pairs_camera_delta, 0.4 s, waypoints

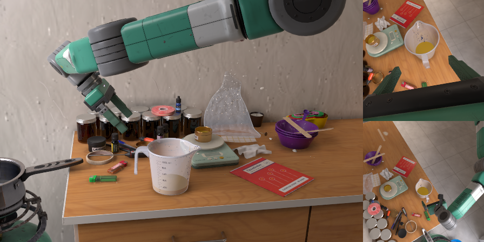R -155 -3 1228, 65 71 27, 0 35 -94, 110. Base. Camera 630, 2 -94 -35

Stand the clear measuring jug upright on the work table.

done
